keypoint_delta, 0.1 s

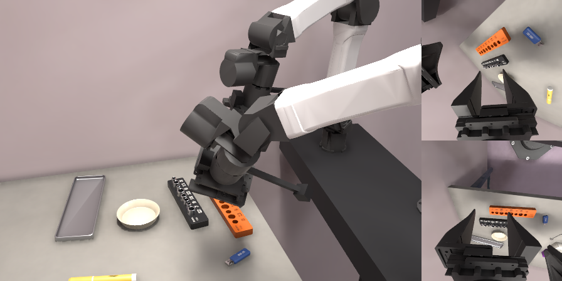R 115 443 861, -22 97 10, 21 15 -97, 69. L 48 450 658, -21 74 65, -27 59 -76, 46. Camera 589, 0 46 89, 100 0 0

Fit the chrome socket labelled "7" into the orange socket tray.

R490505487538506507484498503 L487510512480487507507505495
